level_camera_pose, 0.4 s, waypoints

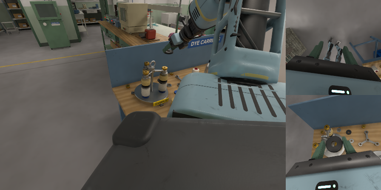R 148 235 727, -42 69 58, 82 1 57, 55. L -386 261 -190, 0 100 0, 11 0 99, 64. Base. Head -66 38. Camera 578, 0 61 79, 100 0 0
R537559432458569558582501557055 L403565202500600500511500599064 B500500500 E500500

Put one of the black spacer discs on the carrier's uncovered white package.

R573558427455569556579501562045
